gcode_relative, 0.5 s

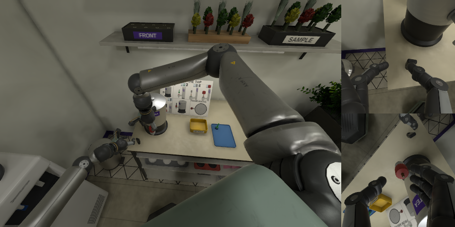R 562 -98 229, 15 -5 -99, 94 33 13, 46, tips 0 -33 145, 23 31 146, 0 31 146, -23 31 146. L 619 40 94, 58 -49 -65, -64 -77 1, 36, tips 0 27 145, 23 -102 129, 0 -26 146, -23 -102 129. Base. Head -25 47. Camera 129 -33 784, 62 -28 -73, -42 -91 0

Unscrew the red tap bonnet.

T1 G91 G1 X19.8 Y-8.7 Z-15.2 A-0.5 B0.2 C0.2 S46.5
T2 G91 G1 X0.0 Y-0.1 Z0.0 A0.0 B0.0 C0.0 S36.4
